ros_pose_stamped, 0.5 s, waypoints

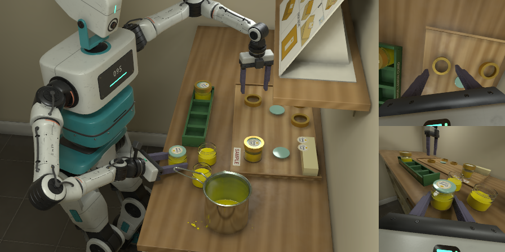R 366 12 22, 40 85 -34, 90 -43 0, 65. L 460 492 78, 0 0 -100, 77 64 0, 86. Base. Camera 1087 -1220 1290, -38 69 -61, 88 47 -1
right_pose: {position: {x: 0.3661, y: 0.0123, z: 0.0220}, orientation: {x: -0.692, y: -0.439, z: -0.483, w: 0.308}}
right_gripper: {position: 0.0655}
left_pose: {position: {x: 0.4598, y: 0.4919, z: 0.0779}, orientation: {x: 0.422, y: 0.906, z: 0.000, w: 0.000}}
left_gripper: {position: 0.0863}
base: {forward: 0.0000, left: 0.0000, turn_left: 0.000}

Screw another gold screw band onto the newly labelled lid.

right_pose: {position: {x: 0.3663, y: 0.0124, z: 0.0220}, orientation: {x: -0.693, y: -0.438, z: -0.483, w: 0.308}}
right_gripper: {position: 0.0543}
left_pose: {position: {x: 0.4597, y: 0.4909, z: 0.0311}, orientation: {x: 0.422, y: 0.906, z: 0.000, w: 0.000}}
